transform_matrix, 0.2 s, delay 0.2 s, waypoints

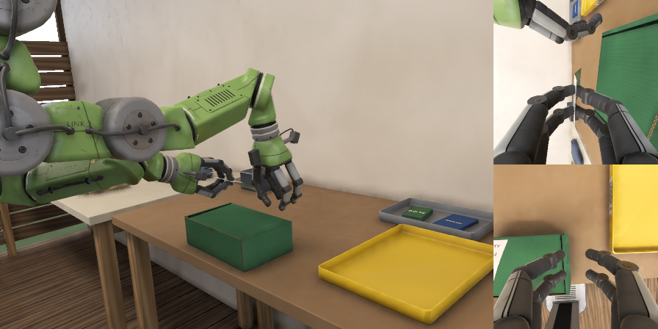R 582 -147 152, 20 -1 -98, -3 -100 0, 30, tips 18 -23 146, 18 23 147, -18 23 146, -18 -23 147. L 534 -1 186, 94 0 -34, -34 0 -94, 0, tips 18 3 146, 18 -6 146, -18 -7 145, -18 3 145. Base. Camera -8 -756 406, 62 76 -20, 76 -64 -7
right matrix: 0.978 -0.031 0.204 0.582 -0.030 -1.000 -0.007 -0.147 0.204 0.000 -0.979 0.152; gripper: 0.030; thumb: 0.018 -0.023 0.146; index: 0.018 0.023 0.147; middle: -0.018 0.023 0.146; ring: -0.018 -0.023 0.147
left matrix: 0.003 -0.341 0.940 0.534 -1.000 0.003 0.004 -0.001 -0.004 -0.940 -0.341 0.186; gripper: 0.000; thumb: 0.018 0.003 0.146; index: 0.018 -0.006 0.146; middle: -0.018 -0.007 0.145; ring: -0.018 0.003 0.145
base: 0.000 0.000 0.000

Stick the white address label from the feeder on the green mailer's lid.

right matrix: 0.978 -0.023 0.209 0.583 -0.022 -1.000 -0.008 -0.143 0.209 0.003 -0.978 0.151; gripper: 0.036; thumb: 0.018 -0.026 0.146; index: 0.018 0.026 0.147; middle: -0.018 0.026 0.146; ring: -0.018 -0.026 0.147
left matrix: 0.005 -0.343 0.939 0.537 -1.000 0.000 0.006 -0.001 -0.002 -0.939 -0.343 0.166; thumb: 0.018 -0.024 0.127; index: 0.018 0.034 0.116; middle: -0.018 0.029 0.119; ring: -0.018 -0.033 0.118
base: -0.001 -0.001 0.000
